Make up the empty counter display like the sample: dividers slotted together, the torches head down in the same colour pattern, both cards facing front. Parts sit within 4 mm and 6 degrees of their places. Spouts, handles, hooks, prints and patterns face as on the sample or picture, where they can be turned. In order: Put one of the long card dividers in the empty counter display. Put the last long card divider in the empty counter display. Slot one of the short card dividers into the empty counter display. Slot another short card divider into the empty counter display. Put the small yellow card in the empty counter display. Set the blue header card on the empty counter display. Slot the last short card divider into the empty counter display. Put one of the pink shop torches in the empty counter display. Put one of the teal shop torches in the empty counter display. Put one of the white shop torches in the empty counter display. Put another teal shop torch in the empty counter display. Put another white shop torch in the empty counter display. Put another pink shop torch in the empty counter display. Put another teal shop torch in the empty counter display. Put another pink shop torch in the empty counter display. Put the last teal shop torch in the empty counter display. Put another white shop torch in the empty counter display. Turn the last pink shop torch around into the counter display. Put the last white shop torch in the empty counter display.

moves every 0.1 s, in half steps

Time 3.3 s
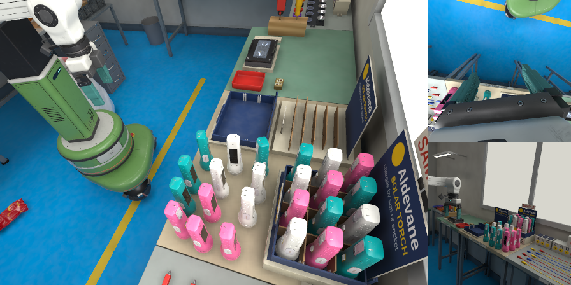C551 R407603387500600500494500600094e325546415

hold
R500494500
R500482500e500482500
R500466500e500466500
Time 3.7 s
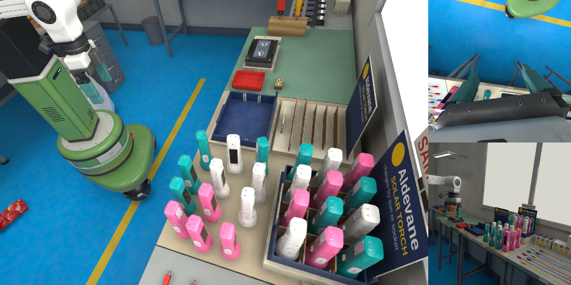C551 R407600387500600500494500600094e325545415

R500454500e500456500
R500448500e500454500
R500450500e500454500
R500454500e500454500
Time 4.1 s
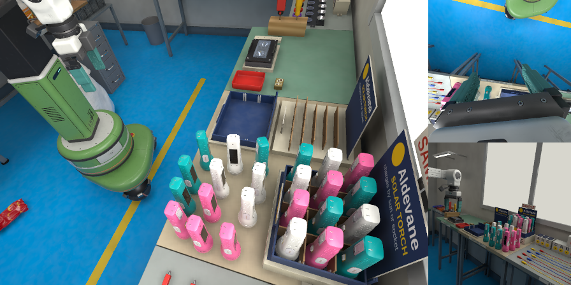C551 R407591387500600500494500600094e325535415

R500456500e500456500
R500456500e500456500
R500462500e500460500
R498474501e500468500
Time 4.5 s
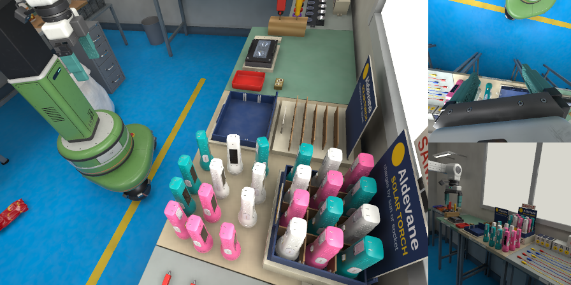C551 R407581387500600500494500600094e325526415

hold
hold
hold
hold
hold
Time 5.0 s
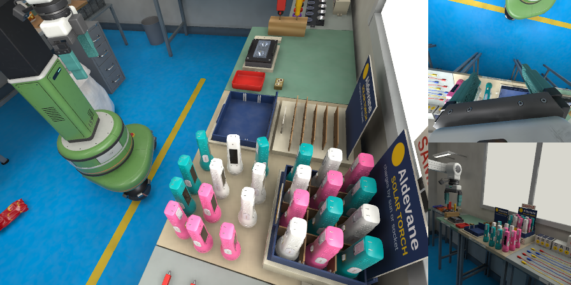C551 R406581387500600500494500600094e325524415

hold
B502495500
B504487500
B506478500
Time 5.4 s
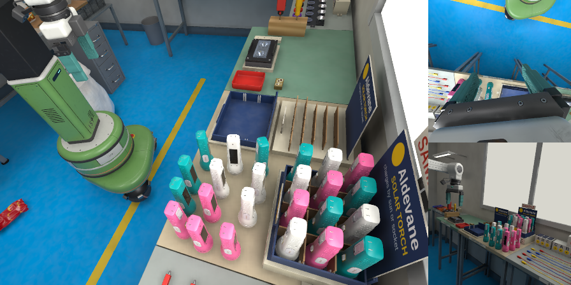C551 R407581385500600500494500600094e326524412

B509471500
B511464500
R502500499 B513458500
B514452500
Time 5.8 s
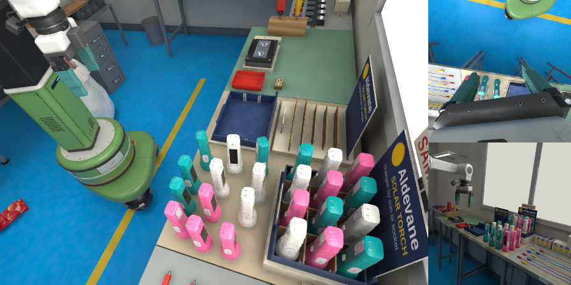C551 R414581367500600500494500600094e332524397

B516447500
B518443500
B518440500
B519438500
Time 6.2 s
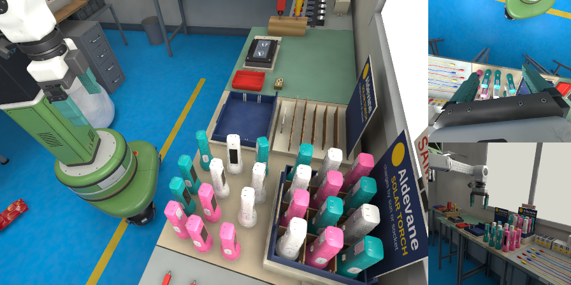C551 R423581342500600500494500600094e340524373

B519437500
B519437500
B519439501
B518441501
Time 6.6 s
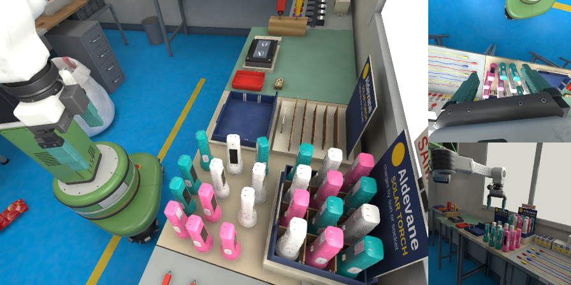C551 R432581318500600500494500600094e351524345

B517444500
B515448500
B514454500
B512460500
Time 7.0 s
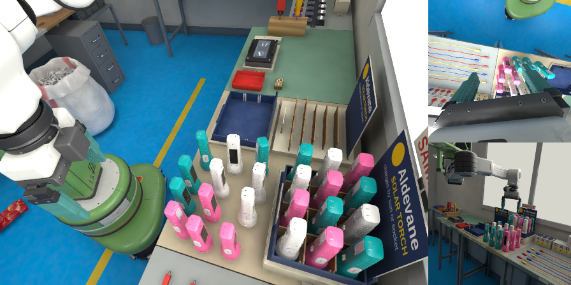C551 R441581293500600500494500600094e359524323

B510466500
B508473500
B506481500
B503490500
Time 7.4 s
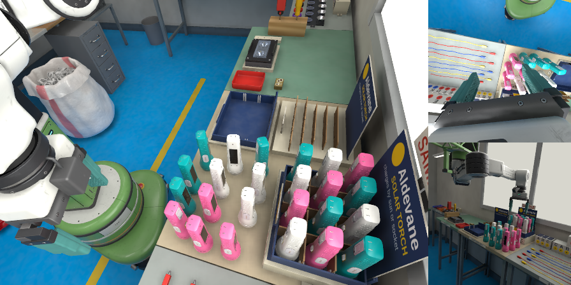C551 R445581283500600500494500600094e363524311

hold
hold
hold
hold
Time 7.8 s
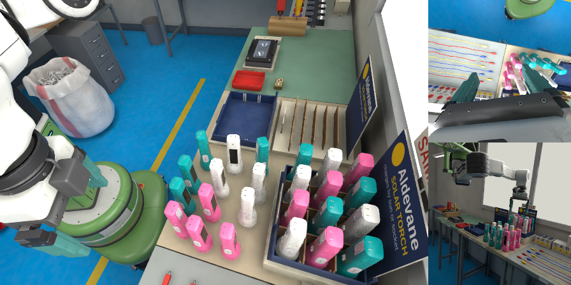C551 R445581283500600500494500600094e363524310

R510504510500500500460
R522512521500498500460
R542522539500496500460
R559530554500492500500
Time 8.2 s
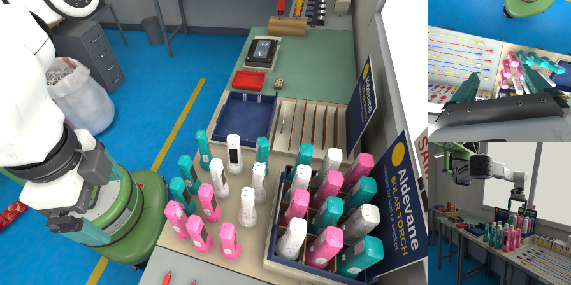C551 R450583287500600500493500600094e366525308

R570536566500484500500
R573540571500478500460
R573538571500474500460e569522459
R576538571500472500460
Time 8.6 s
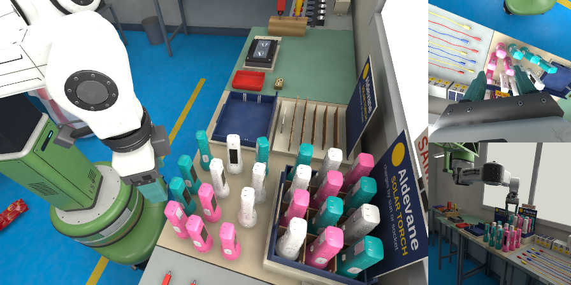C551 R467592303499600500476500597056e379530299

R576538571502472499460
R575540572502472499465
R573540571499472498500e594528471
R575538570499472498500e603528477
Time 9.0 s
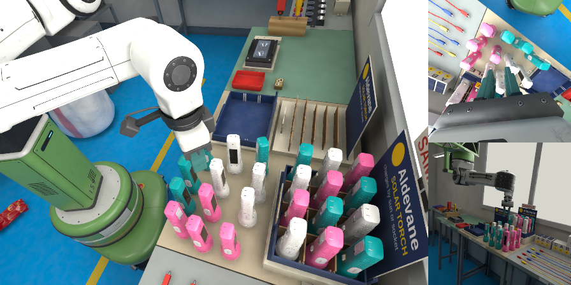C551 R483601319500600500456500590020e399536292

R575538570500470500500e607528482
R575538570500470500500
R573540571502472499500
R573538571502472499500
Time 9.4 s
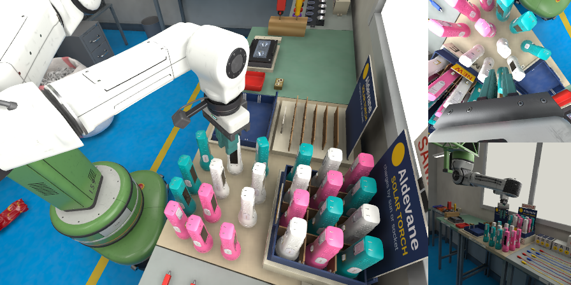C551 R499610334499600500438499578016e422543290

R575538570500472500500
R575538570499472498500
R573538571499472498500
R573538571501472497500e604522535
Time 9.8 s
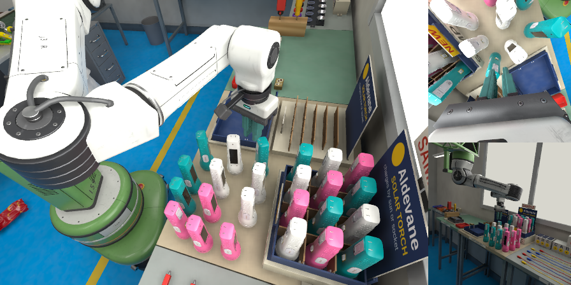C551 R515618349500600500423500564016e446550294

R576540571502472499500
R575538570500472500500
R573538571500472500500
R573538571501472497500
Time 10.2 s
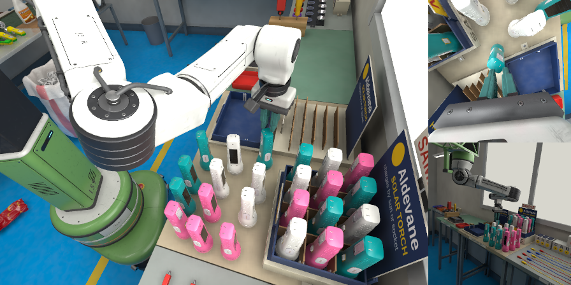C551 R525623359499600500415499553016e463553301

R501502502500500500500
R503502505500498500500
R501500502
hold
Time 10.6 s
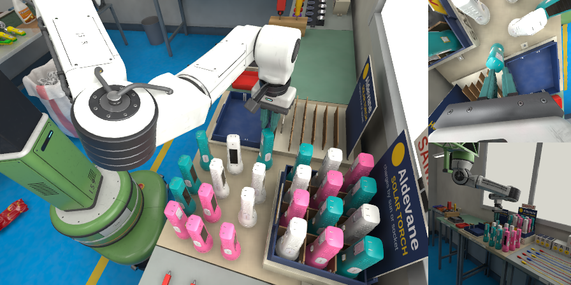C551 R526624359499600500414499552016e464553302

hold
R500486500
R504476502
R517482515
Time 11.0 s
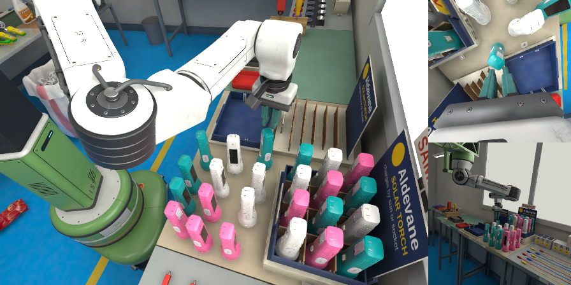C551 R527621360499600500415500552016e464552301

R532502532500496500500
R549526546500488500500
R559546557500482500500
R564562560500480500500
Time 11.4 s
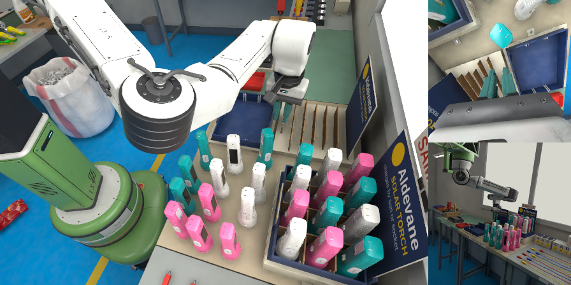C551 R537627370499600500410499544016e475555309

R563568559501480497500
R559566554501482497500e556530563
R552558551501484497500e548524559
R539542539501490497500e535518547
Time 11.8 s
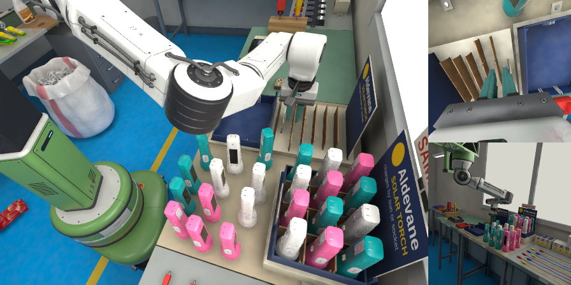C551 R549641381500600500405500532016e487561323

R523526523
R513510508
R505504504500500500500
hold
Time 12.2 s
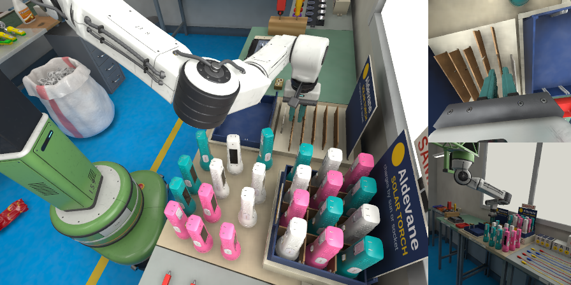C551 R552643383500600500405500532016e490563327

R497498499
hold
R500500500
R500510500
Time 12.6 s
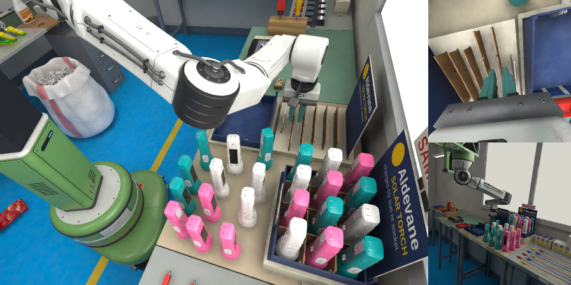C551 R552643383500600500405500532016e490563327

R498522501
R497536499
R498544501
R500538500
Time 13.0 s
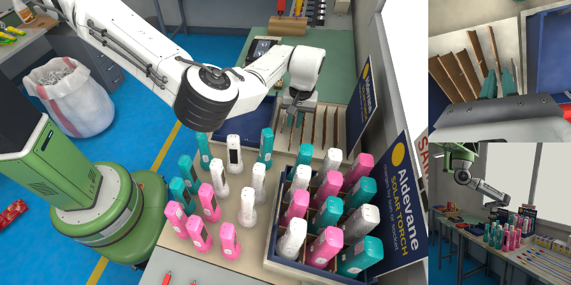C551 R551651383500600500405500532016e489567329

R500526500500500500494
R501512497
R500506500
R498502501500500500496
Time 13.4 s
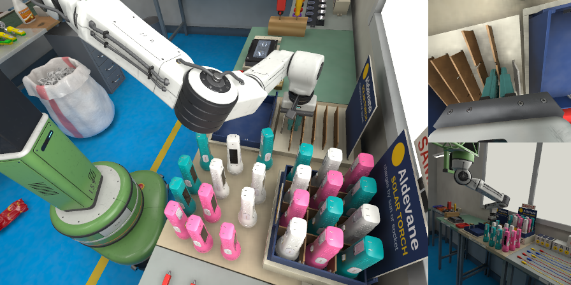C551 R551654383500600500405500532006e489569330

hold
R500500500500500500497
hold
hold
hold
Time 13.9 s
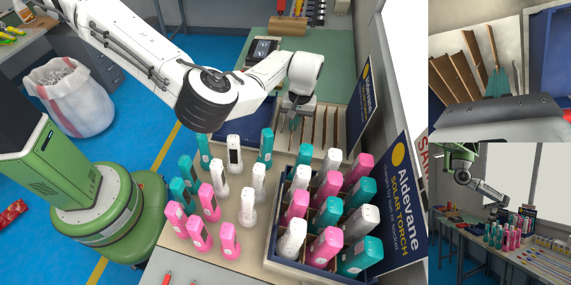C551 R551654383500600500405500531002e489569330

R500486500
R500472500500500500504
R497454499e504472485
R494442502e501466480
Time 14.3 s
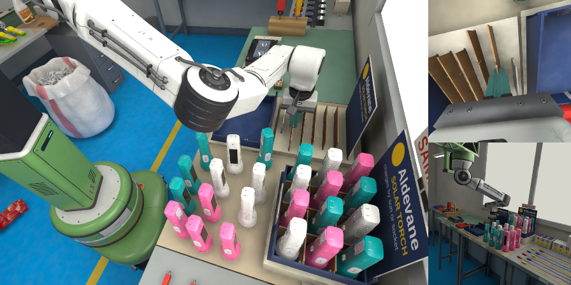C551 R551649383500600500405500531002e490566328

R478426508502500499500e496462473
R459418514
R432434521503500501500
R414460528503500501500
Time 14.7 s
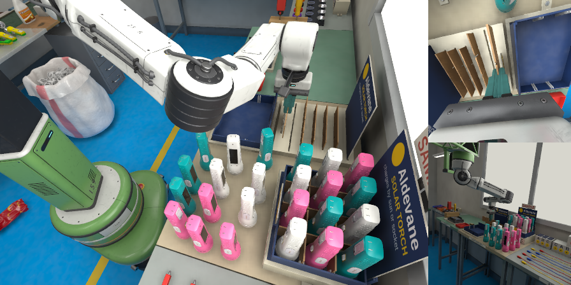C551 R543634386501600501405500531002e487560321

R404486530504500499500
R401506532e467520477
R413530529503500501500e472528488
R431546523503500501500
